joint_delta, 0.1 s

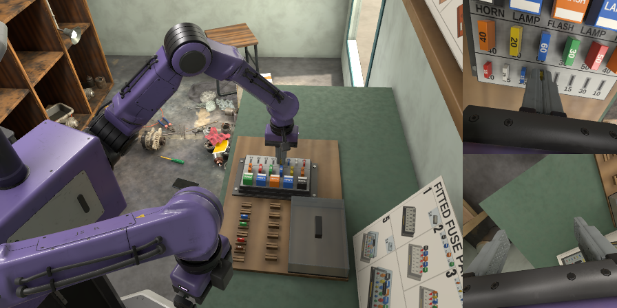R joints 140 6 55 78 115 98 -158, 488 1 293, 0 0 -100, 0 100 0, 94. L joints 144 23 -40 99 25 -47 66, 386 565 66, 0 0 -100, -95 -32 0, 4. Torso joints 748. Base. Camera 701 -223 905, -39 61 -69, 88 47 -7

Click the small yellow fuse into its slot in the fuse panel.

R498496500494500503497500 L491507505495500505497496 B500500500
